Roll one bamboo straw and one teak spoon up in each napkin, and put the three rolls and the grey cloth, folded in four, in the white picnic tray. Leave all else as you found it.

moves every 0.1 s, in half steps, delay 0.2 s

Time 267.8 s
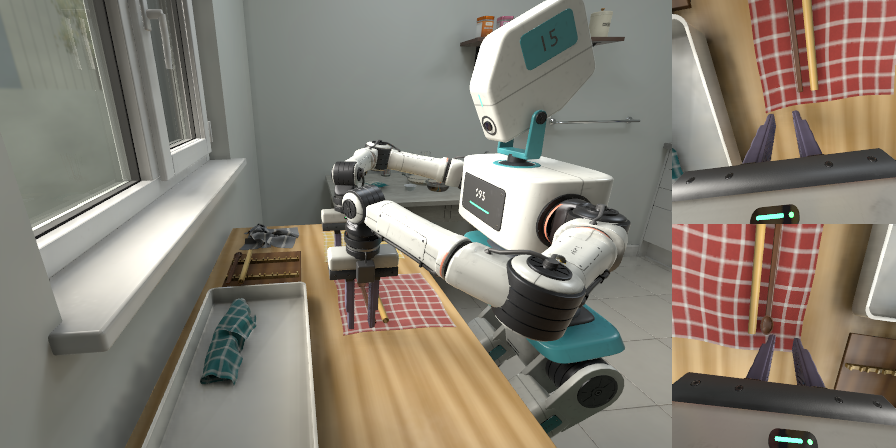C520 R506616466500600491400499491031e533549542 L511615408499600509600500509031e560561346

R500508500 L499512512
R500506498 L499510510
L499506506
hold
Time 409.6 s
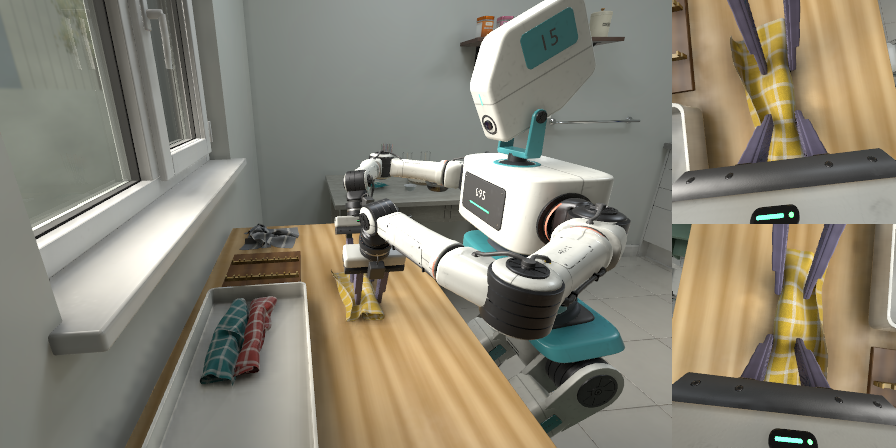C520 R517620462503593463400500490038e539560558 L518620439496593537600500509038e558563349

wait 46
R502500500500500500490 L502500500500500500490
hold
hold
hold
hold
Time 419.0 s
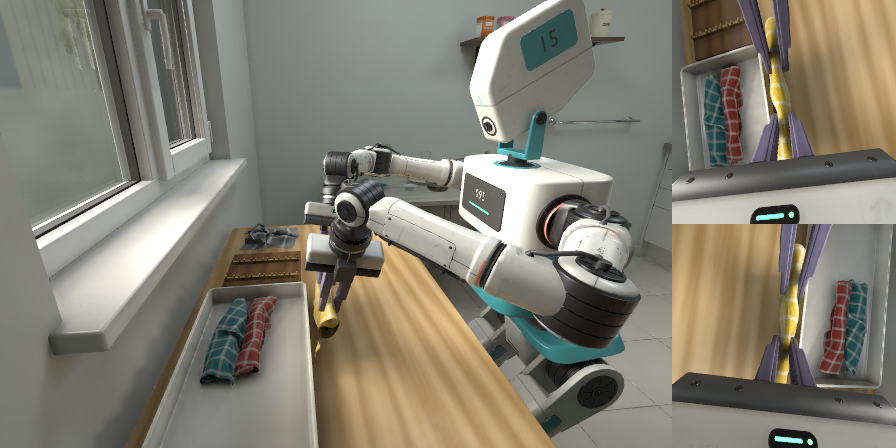C520 R492601426487592462402482491017e530550520 L494601403479591536598518509017e569557338

hold
hold
hold
L498500500
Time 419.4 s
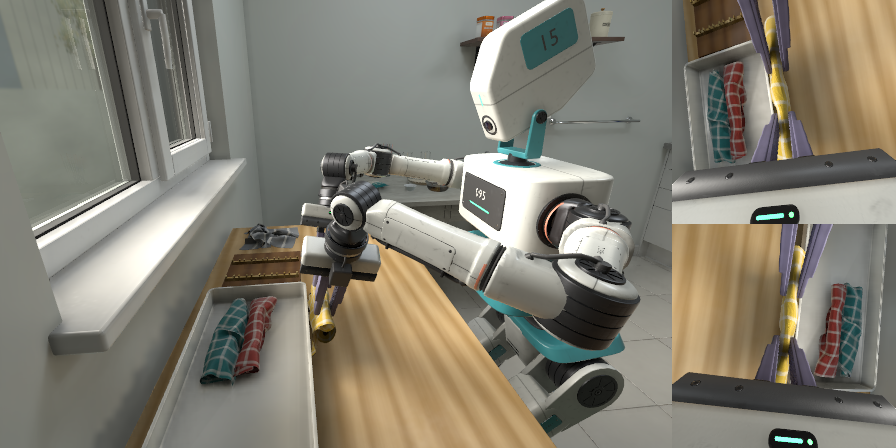C520 R491601424485591461402480491017e530550518 L493602401479591536598519509017e569558338

hold
hold
hold
hold
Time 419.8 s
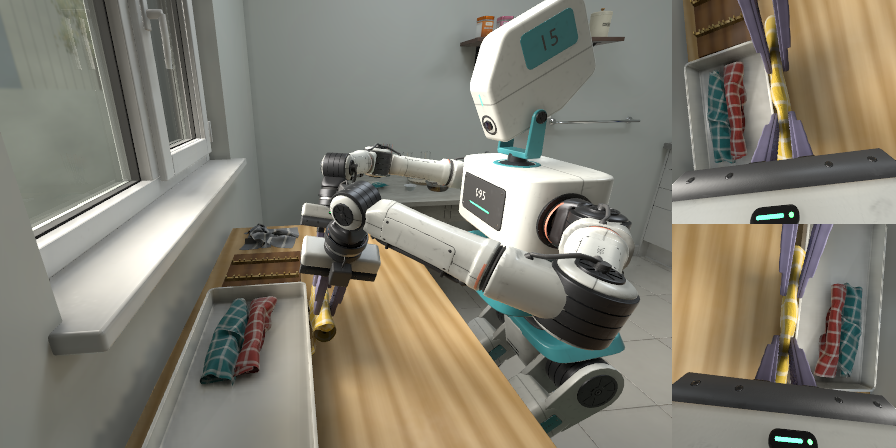C520 R491601424485591461402480491017e530550518 L493602401479591536598519509017e569558338

hold
hold
hold
hold
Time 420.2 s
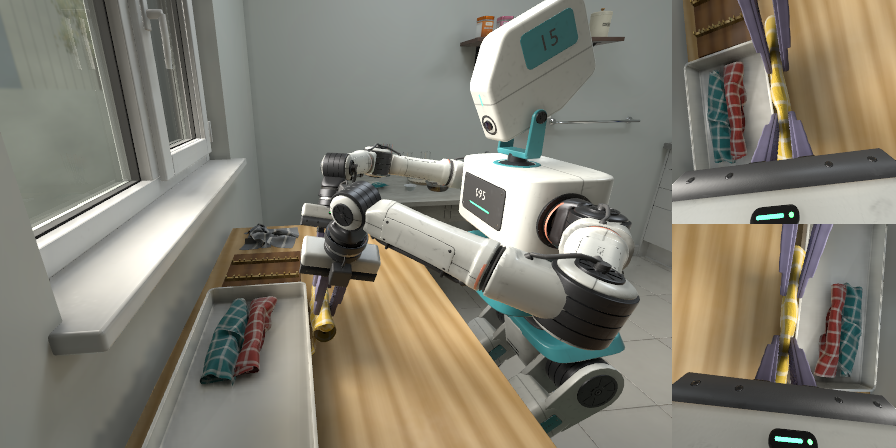C520 R491601424485591461402480491017e530550518 L493602401479591536598519509017e569558338

hold
R490502497 L490500499
R478502496 L478502496500498502500
R470504493500500502500 L470504495500498504500
R467504491500500504500 L466502495
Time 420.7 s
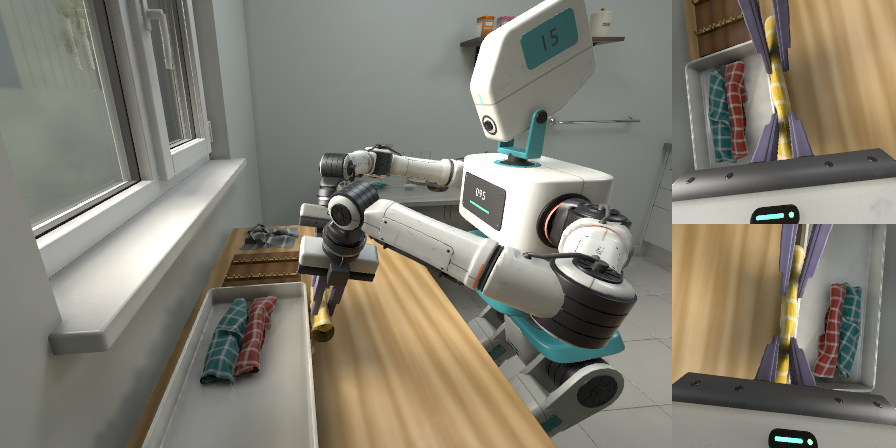C520 R489602423485591461402481491017e530550518 L491602400479591536598519509017e569558339

R465504491500500504500 L465502493500500504500
R465504491 L464504495
R467506491500500502500 L468506495
R470506493 L472506497
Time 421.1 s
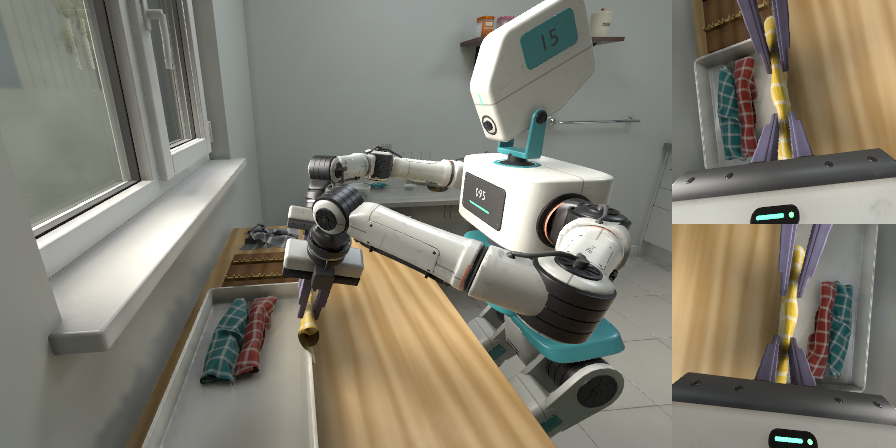C520 R482602422484591461403479491017e530551513 L484602399477591535597521509017e565558341

R476506496 L476506500500500502500
R480508496500500502500 L480508500
R482512496 L482512500
R482514496 L484514501
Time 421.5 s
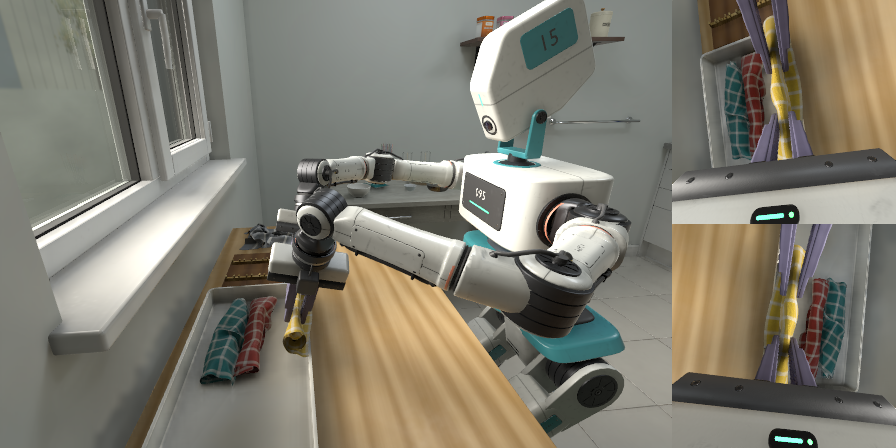C520 R477604421483591461403478491017e530552508 L479604398476591535597522509017e562559344

R486514497 L488514501
R490514497 L490514501
R490516497 L492514501
R492516497 L494516501
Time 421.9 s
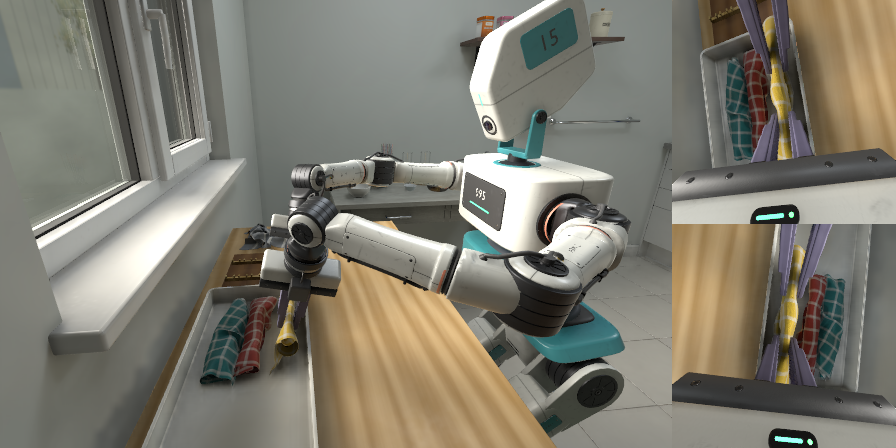C520 R473607421483591461403478491017e531554505 L475607397476590535597522509017e560560346

R494518497 L496518502
R496518498 L496518504
R496516498 L496518504
R494516497 L496516502
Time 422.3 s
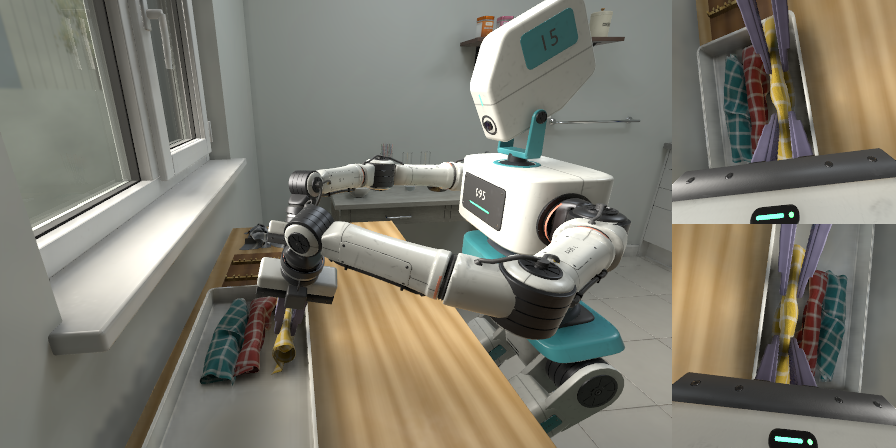C520 R471611420483591462403478491017e531556504 L473610397476590535597522509017e559561347

R494516497 L496516502
R494516497 L494516501
R492516499 L494516503
R492514497 L494514503
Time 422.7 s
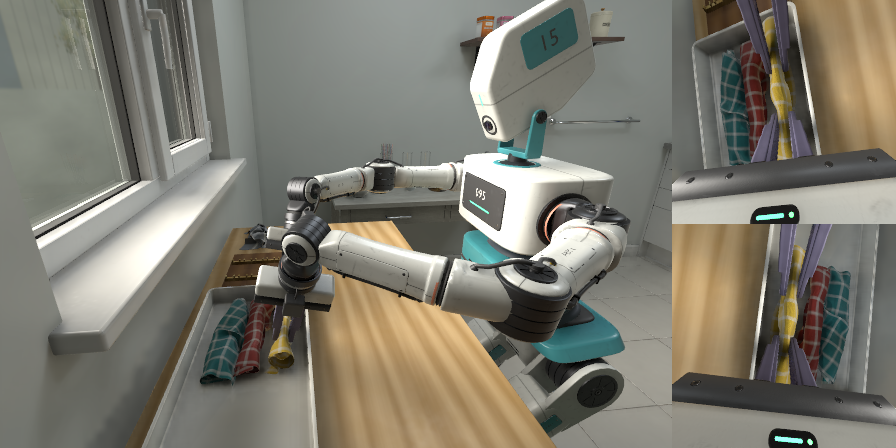C520 R470614420483591462403478491017e531558503 L472614397476590535597522509017e559563348

R494512497 L496512502
R496508498 L498510502
R498504498 L498506502
L500502502
